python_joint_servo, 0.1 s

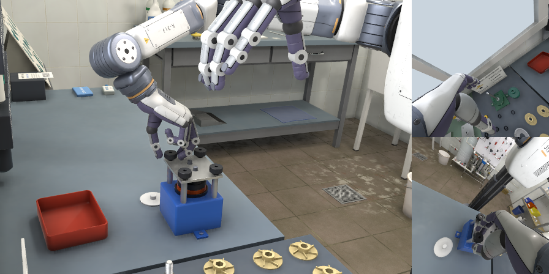R joints 96 29 -113 62 -51 102 44, 548 -226 140, 0 -1 -100, -97 23 0, 29, tips 15 25 125, 24 69 125, 6 69 125, -10 40 66, -22 39 59. L joints 103 35 -73 101 71 -96 62, 572 116 391, 0 0 -100, -100 0 0, 96, tips 15 12 123, 21 -106 124, 4 -106 125, -13 -107 122, -28 -104 102. Torso joints 741. Base. Camera 819 528 505, -39 -84 -38, -92 39 6
right.servo_j([1.667, 0.507, -1.966, 1.086, -0.892, 1.788, 0.759])
right.gripper.move(0.029)
right.move_thumb(0.015, 0.025, 0.125)
right.move_index(0.024, 0.069, 0.125)
right.move_middle(0.006, 0.069, 0.125)
right.move_ring(-0.010, 0.040, 0.066)
right.move_little(-0.022, 0.039, 0.059)
left.servo_j([1.794, 0.607, -1.267, 1.757, 1.242, -1.682, 1.079])
left.gripper.move(0.096)
left.move_thumb(0.015, 0.012, 0.123)
left.move_index(0.021, -0.106, 0.124)
left.move_middle(0.004, -0.106, 0.125)
left.move_ring(-0.013, -0.107, 0.122)
left.move_little(-0.028, -0.104, 0.102)
torso.move(0.741)
base.move(0.000, 0.000, 0.000)

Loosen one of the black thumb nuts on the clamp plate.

right.servo_j([1.668, 0.656, -1.939, 1.193, -0.776, 1.548, 1.171])
right.move_little(-0.022, 0.039, 0.060)
left.servo_j([1.794, 0.607, -1.267, 1.758, 1.241, -1.682, 1.080])
